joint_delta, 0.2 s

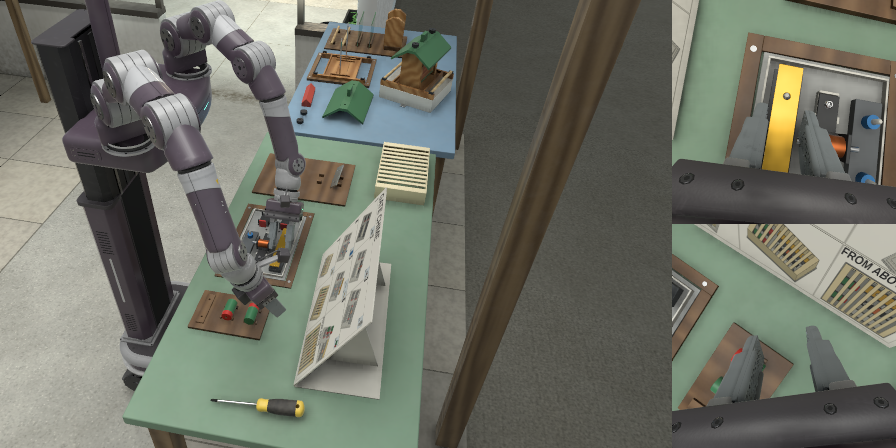R joints 41 49 36 65 -135 -37 -124, 465 -420 115, 30 30 -91, 70 -72 0, 44. L joints -33 62 35 62 88 28 39, 416 -165 47, -1 -56 -83, -100 1 0, 33. Torso joints 880. Base. Camera 701 -1195 1074, -10 74 -66, 98 17 5

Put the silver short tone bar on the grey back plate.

R500500500500500500500501 L501481503515497500503500 B500500500
